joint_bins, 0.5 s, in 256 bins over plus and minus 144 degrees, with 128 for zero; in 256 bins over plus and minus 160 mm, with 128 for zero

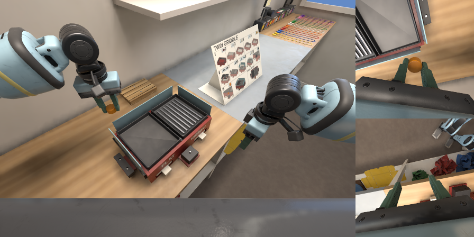R joints 85 55 -74 120 79 -94 17, 404 -249 115, 1 1 -100, -71 71 0, 66. L joints 102 45 -79 103 88 -99 73, 477 228 197, 0 1 -100, -26 97 1, 30. Torso joints 481. Base. Head 0 50. Camera 137 0 548, 64 0 -77, 0 -100 0

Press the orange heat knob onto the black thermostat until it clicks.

128 128 128 128 128 128 128 154 129 116 127 131 129 127 144 0 127 128 128 128 128 128
